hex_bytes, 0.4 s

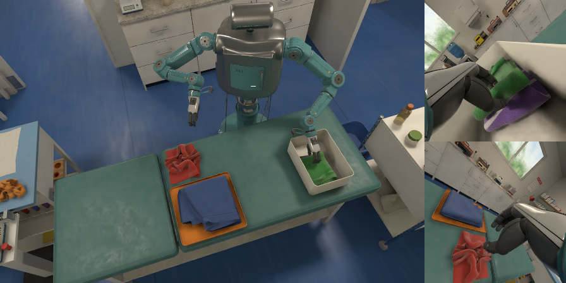R -182 1270 957, -6 95 -29, -21 -30 -93, 40, tips 15 20 124, 21 74 125, 4 75 125. L 478 1496 822, 9 95 -30, -27 32 91, 34, tips 15 -23 124, 21 -71 125, 4 -73 125. Base. Camera 2253, -6 84 54, 100 7 0

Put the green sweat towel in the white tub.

80080080080080080095C8008008008008008008008008007FF7F18198628117FBFFF82669678F7F59087AF8038B77DC800800800
